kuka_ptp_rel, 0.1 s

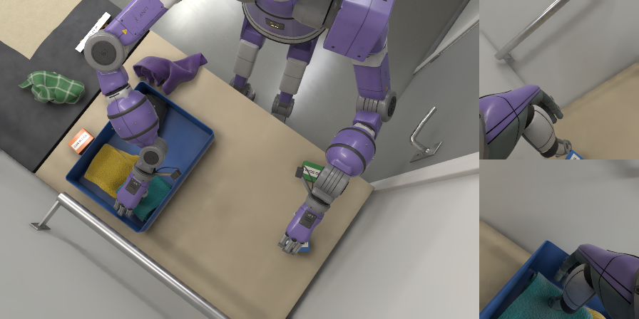R joints 94 35 -112 80 11 -53 108, 646 -214 43, 33 -9 -94, 91 -24 34, 26, tips 15 26 125, 21 68 125, 4 67 125, -12 68 122. L joints 31 30 -7 108 26 -53 8, 566 241 124, 40 -6 -91, -90 15 -40, 39, tips 15 -20 125, 21 -74 125, 4 -74 125, -12 -75 122. Torso joints 481. Base. Camera 574 100 1302, -14 -5 -99, -36 93 0

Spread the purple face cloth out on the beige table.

R: PTP_REL {A1 0.65, A2 0.48, A3 0.08, A4 1.10, A5 0.78, A6 -0.56, A7 -0.76}
R: GRIP(26.4)
L: GRIP(39.6)
